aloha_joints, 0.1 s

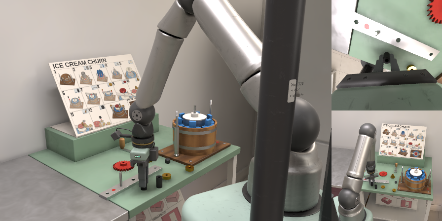R joints -9 40 14 121 -24 22 -8, 438 157 27, 0 0 -100, 78 -62 0, 18. Torso joints 574. Base. Camera -409 505 512, 86 -43 -27, -45 -89 -1
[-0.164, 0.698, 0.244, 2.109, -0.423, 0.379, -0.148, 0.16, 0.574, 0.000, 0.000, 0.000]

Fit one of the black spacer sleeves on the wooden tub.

[-0.130, 0.641, 0.282, 2.117, -0.399, 0.433, -0.174, 0.07, 0.574, 0.000, 0.000, 0.000]
